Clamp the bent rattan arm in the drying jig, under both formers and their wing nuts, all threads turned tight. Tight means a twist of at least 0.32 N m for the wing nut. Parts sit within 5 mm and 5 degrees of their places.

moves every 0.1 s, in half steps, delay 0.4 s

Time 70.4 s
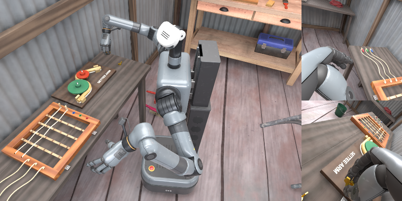C546 R426736601500600500474500403008t517534623i524558624m506560625r487541558e513702606 L454702368434563542544487589096t517513622i529394623m506393625r482393621e553738373

R472502473501538502500
R472502473500538500500
R472500473500538500500
R474500475501538502500
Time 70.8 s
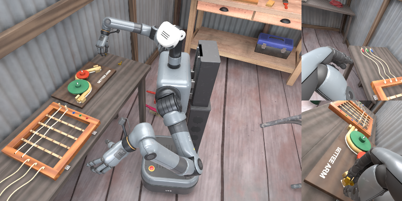C546 R420736595501600500448500414008t517534623i524558624m506560625r487542557e516702607 L454702368434563542544487589096t517513622i529394623m506393625r482393621e553738373

R475500474501536502500
R474500472498538501500
R472498473498538501500
R474500475500538500500
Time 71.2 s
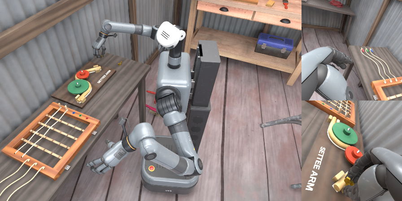C546 R415737590501600500429501430008t517534623i524558624m506560625r487542557e517701607 L454702368434563542544487589096t517513622i529394623m506393625r482393621e553738373

R472500473501538502500t500509498m500492496r500501500
R472500473501538502500
R474500475500538500500
R472500473500538500500
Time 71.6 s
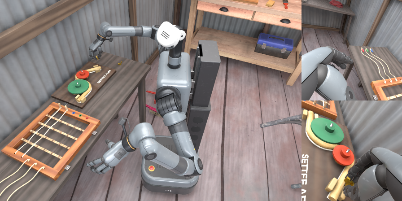C546 R408736584500600500410500456008t517534623i524558624m506560625r487542557e517700607 L454702368434563542544487589096t517513622i529394623m506393625r482393621e553738373

R472500473501538502500
R474500475500538500500
R475500474500538500500
R472500473500538500500
